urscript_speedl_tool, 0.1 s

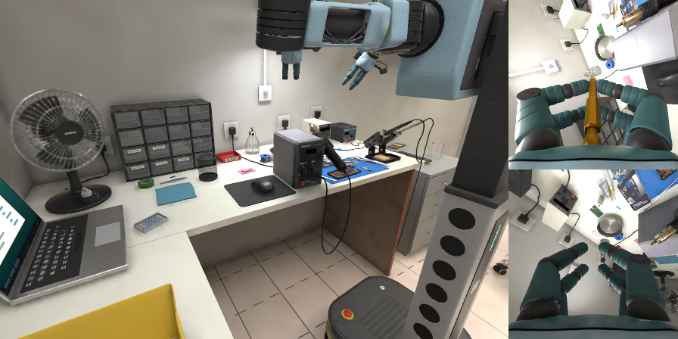R 404 95 1166, -43 81 40, -38 24 -89, 14, tips 19 -15 131, 19 15 131, -19 15 131, -19 -15 131. L 125 44 979, 5 72 69, -5 69 -72, 4, tips 19 10 109, 19 -11 109, -19 -6 107, -19 6 107. Base. Camera 1214, -1 39 92, 100 2 0

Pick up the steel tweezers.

speedl(in_tool([0.000, 0.000, 0.000, 0.00, 0.00, 0.00]), a=5) # right
rq_move(224) # right
set_thumb([0.000, 0.000, 0.000]) # right
set_index([0.000, 0.000, 0.000]) # right
set_middle([0.000, 0.000, 0.000]) # right
set_ring([0.000, 0.000, 0.000]) # right
speedl(in_tool([0.000, 0.000, 0.000, 0.00, 0.00, 0.00]), a=5) # left
rq_move(255) # left
set_thumb([0.000, 0.000, 0.000]) # left
set_index([0.000, 0.000, 0.000]) # left
set_middle([0.000, 0.000, 0.000]) # left
set_ring([0.000, 0.000, 0.000]) # left
set_base([0.162, 0.165, 0.40])
